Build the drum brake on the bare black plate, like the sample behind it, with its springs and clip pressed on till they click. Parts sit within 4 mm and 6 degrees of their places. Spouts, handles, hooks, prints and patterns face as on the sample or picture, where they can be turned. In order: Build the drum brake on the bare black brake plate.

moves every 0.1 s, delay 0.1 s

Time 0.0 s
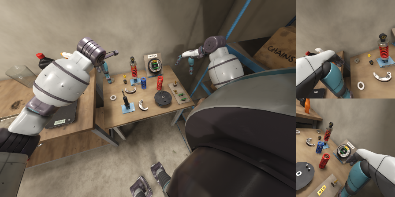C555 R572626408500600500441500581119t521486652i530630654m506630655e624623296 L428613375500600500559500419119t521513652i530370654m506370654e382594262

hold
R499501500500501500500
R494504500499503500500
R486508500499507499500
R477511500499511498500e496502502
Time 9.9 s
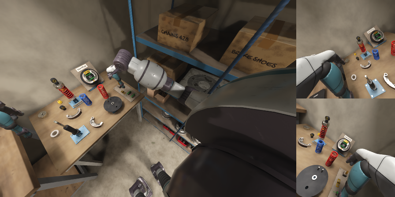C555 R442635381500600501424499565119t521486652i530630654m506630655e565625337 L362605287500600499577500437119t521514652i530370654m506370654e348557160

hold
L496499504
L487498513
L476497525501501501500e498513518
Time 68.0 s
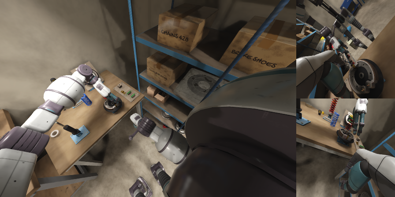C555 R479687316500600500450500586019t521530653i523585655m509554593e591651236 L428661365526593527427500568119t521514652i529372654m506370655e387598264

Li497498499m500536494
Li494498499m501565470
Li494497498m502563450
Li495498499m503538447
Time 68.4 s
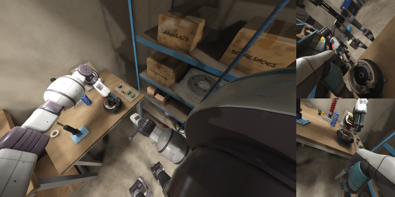C555 R479687316500600500450500586019t521530653i523585655m509554593e591651236 L428661365526593527427500568092t521514652i524371653m506433627e387598264

Lm502513467
hold
Lm500501496
hold
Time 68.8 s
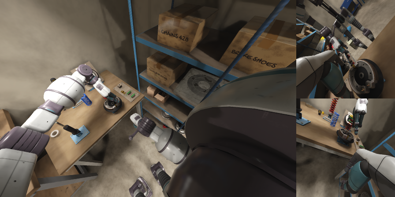C555 R479687316500600500450500586019t521530653i523585655m509554593e591651236 L429661365526593527427500568086t522514652i521371653m508446594e387598264

L501499500t500498501i500501501
L503494501498495499500t500495502i500505502
L507489503496489499500t500492502i500508502
L512490507494481499500t500490501i500510501
L517495512492475499500t500489500i500510500
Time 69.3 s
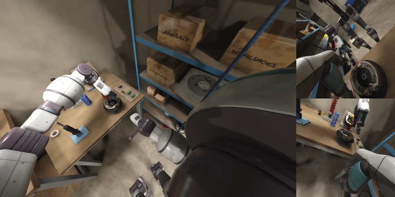C555 R479687316500600500450500586019t521530653i523585655m509554593e591651236 L431658366524594526420503560076t522508653i522377655m508446593e386598263

L518501516492471499500t500490500i500510500
L516504521492469500500t500490500i500510500e503507497
L513507523493468501500t500490500i500511500e502506498
L510509525494468502500t500489500i500511500e503506498
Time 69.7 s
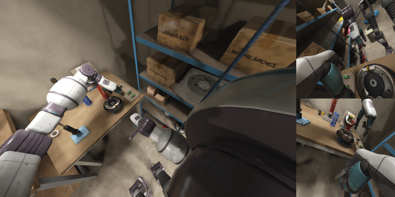C555 R479687316500600500450500586019t521530653i523585655m509554593e591651236 L437659375511597522401508515054t522493654i522392655m508446593e388602263

L508512526496467502500t500490500i500511500e504507498
L505512528497467502500t500491500i500511500
L503512529499467502500t499491500i500511500
L502514529500467503500t500491500i501511500
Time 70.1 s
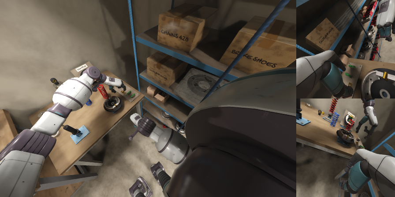C555 R479687316500600500450500586019t521530653i523585655m509554593e591651236 L439663384500598518404505474038t522483654i522404655m508446593e390603263

L501516528500467503500t500491500i501505500
L500516526501468503500t500491500i500505500
L499517523502471504500t500498499i500505499m500500499
L499517518503475504500i500501500
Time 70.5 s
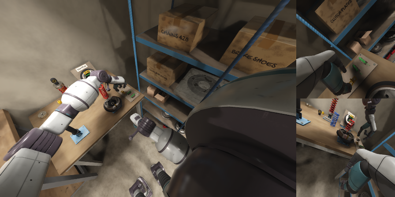C555 R479687316500600500450500586019t521530653i523585655m509554593e591651236 L439671396487598514429500430022t521472653i522413655m508446593e395606265

L500517512503481502500t500499500i500501500
L500515507503487501500t500497500i500502500
L499509503t501490498i501509498m500500497e503504499
L499503501501498501500t500499500i500501500m500500501
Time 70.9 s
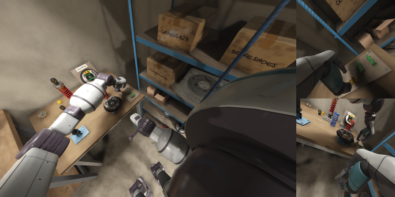C555 R479687316500600500450500586019t521530653i523585655m509554593e591651236 L439677400483598513444501417018t522470653i523416654m508446592e399610265

Lt500498500i500501500m500500501
Lt500494499i501505499m500500499
Lt500501501i500497501m500499501
Li499496501
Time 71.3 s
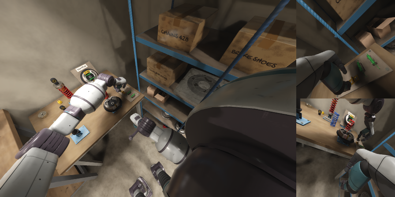C555 R479687316500600500450500586019t521530653i523585655m509554593e591651236 L438677400482597513445501417012t522465652i524420654m508446591e399609266

L501504499
L502511497500499501500
L502516497500498501500
L501516498
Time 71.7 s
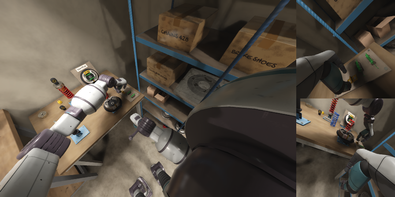C555 R479687316500600500450500586019t521530653i523585655m509554593e591651236 L439680399481597513445501416019t522469654i523414655m508445593e399610265

L500514500
L499513500
L499509501
hold
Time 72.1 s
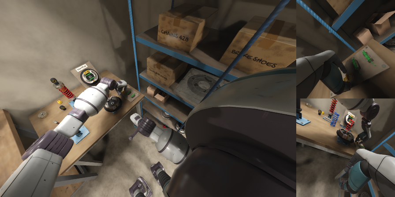C555 R479687316500600500450500586019t521530653i523585655m509554593e591651236 L439685399481597513446501416019t522469654i522414655m508445593e401613265

hold
hold
hold
Lt500495500i501504500
Lt500493500i501506500
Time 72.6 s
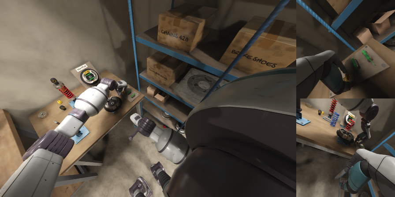C555 R479687316500600500450500586019t521530653i523585655m509554593e591651236 L438686399481597513446501416019t522469654i523414655m508445593e402613265

hold
Lt499494500i500506500
Lt499495500i500506500
Lt500495500i501506500
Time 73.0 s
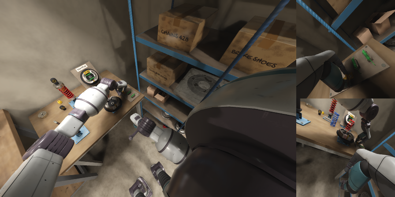C555 R479687316500600500450500586019t521530653i523585655m509554593e591651236 L438686399481597513446501416008t521461654i523421655m508445593e402613265

Lt501497499i501503499
Lt501493498i501507498m500500497
Lt501488496i501511496m500501496
Lt501488496i501512496
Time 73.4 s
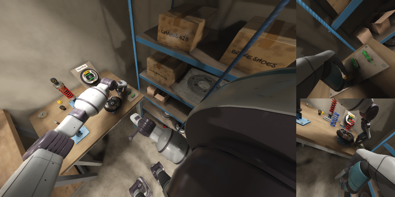C555 R479687316500600500450500586019t521530653i523585655m509554593e591651236 L438686399481597513446501416006t521461654i524423655m508445592e402613265

L500494499500501500500t501487496i502513496m500500496
L500484498500504500500m500500496
L497473493498513500500i502512497m500500496
L495466485496523499500m500500496
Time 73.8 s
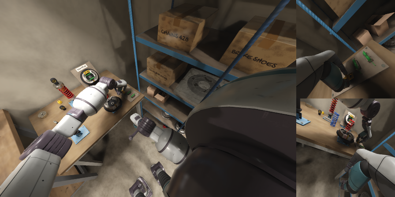C555 R479687316500600500450500586019t521530653i523585655m509554593e591651236 L438680398482597514439500421005t521460653i524423655m508446586e398610265

L492464477496531499500
L491467471496534498500m500500496
L489472468497536497500
L487476468497536496500t502488497m500500496
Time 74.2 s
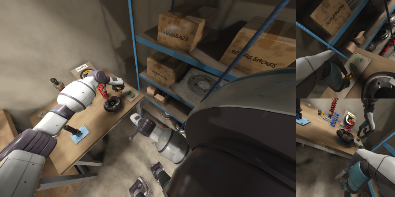C555 R479687316500600500450500586019t521530653i523585655m509554593e591651236 L435666387490598517410498457005t521460653i524423655m509445582e389602262

L484479468498536496500
L480483468499536496500e490487500
L474487470501536496500m500499499e492486502
L470492474502536497500e495486506
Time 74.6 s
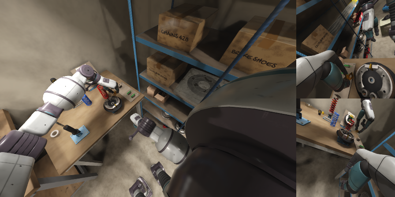C555 R479687316500600500450500586019t521530653i523585655m509554593e591651236 L429659375502598519400502500005t521460653i524423655m509445579e385599261

L468499479502534499500
L470509485502531500500
L477513492502525501500
L487516496501518502500
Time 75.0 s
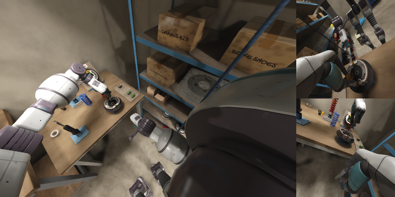C555 R479687316500600500450500586019t521530653i523585655m509554593e591651236 L417659368513597520411503545006t521460653i524423655m509444579e384594264

L494513499500511502500
L498506500500505502500
hold
L499500499
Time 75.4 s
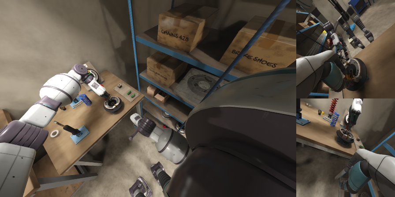C555 R479687316500600500450500586019t521530653i523585655m509554593e591651235 L415664367514597519418501557006t521460653i524423655m509444579e387593268

hold
hold
L500502502499501500500
L500504504
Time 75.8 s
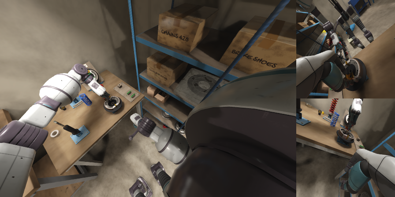C555 R479687316500600500450500586019t521530653i523585655m509554593e591651236 L415664367514597518418501558006t521460653i524423655m509444579e388593268

L500505503
L500506501
L500505500
L500504500
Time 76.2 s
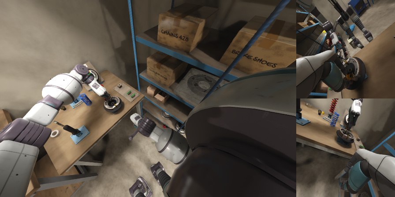C555 R479687316500600500450500586019t521530653i523585655m509554593e591651235 L415666368514597518419501558006t521460653i524423655m509444579e389593270

L500504500
L500505500
L500505500
L500504500
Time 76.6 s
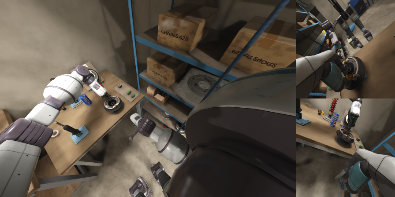C555 R479687316500600500450500586019t521530653i523585655m509554593e591651236 L415668368514597518419501558006t521460653i524423655m509444579e390594270

hold
Lt503488497
hold
hold
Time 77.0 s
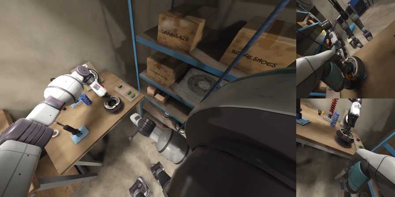C555 R479687316500600500450500586019t521530653i523585655m509554593e591651236 L415668368514597518419501558006t522460653i524423655m509444579e390594270

L499501500500500499500t501494498i501506498
Lt499500500i500500501
Li500499500
L500500500t500501500
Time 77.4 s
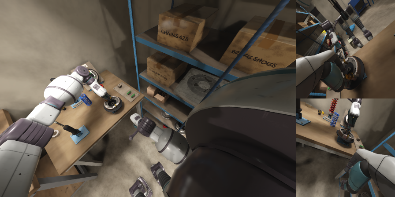C555 R479687316500600500450500586019t521530653i523585655m509554593e591651236 L415669368515597518419502558008t521461653i524421656m509444579e390595270

Li500500499
Lt501501500i500499500
Lt500505500i499495500m500500501
Lt500508500i499493499m500500502
Lt500506500i499496499m500502509
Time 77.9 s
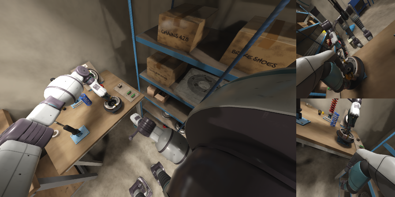C555 R479687316500600500450500586019t521530653i523585655m509554593e591651236 L415669368515597518419502558012t521464653i523418655m509444579e390595270

Lm500501511
Lm500501509
Lm500501504
L500497500m500500503
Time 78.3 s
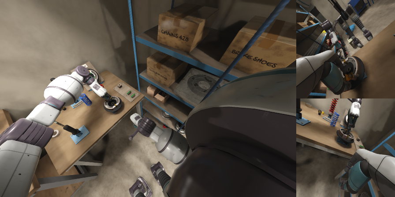C555 R479687316500600500450500586019t521530653i523585655m509554593e591651236 L415669368515597518419502558017t521469653i523415654m509446589e390595270

L500492500
L500487500m500499502
L501487499499500501500e495492500
L504490498496500503500
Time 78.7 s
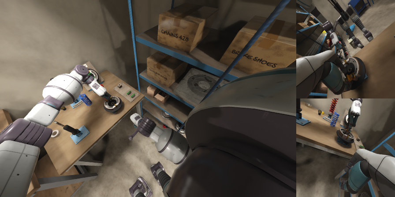C555 R479687316500600500450500586019t521530653i523585655m509554593e591651236 L415665368515597518418502558018t521469653i523415654m509446592e389593270

L508493497493500506500
L512498495490500508500
L512501495489500509500
L510503496491500507500
